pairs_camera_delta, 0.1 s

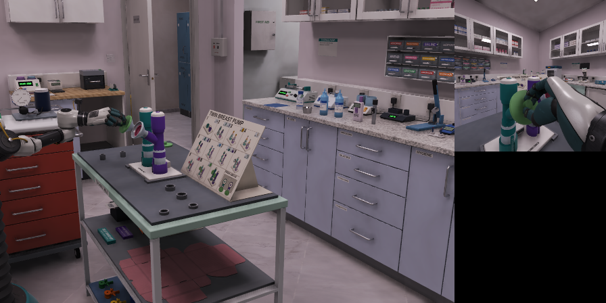R -451 -123 1939, 74 40 55, 68 -48 -56, 12, tips 16 35 123, 25 62 125, 5 62 125, -10 43 56, -22 42 51. Base. Camera 613, 0 -97 -26

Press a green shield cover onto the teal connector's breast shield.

position x=-6 y=-7 z=-4 rotation rx=+0.1 ry=-0.1 rz=+0.0 grip=-12 thumb thumb_x=+1 thumb_y=+19 thumb_z=-8 index index_x=-3 index_y=-12 index_z=-4 middle middle_x=+0 middle_y=-11 middle_z=-4 ring ring_x=+0 ring_y=-1 ring_z=+0 little little_x=+0 little_y=+0 little_z=+0 | base forward=+0 left=+0 turn_left=+0.0
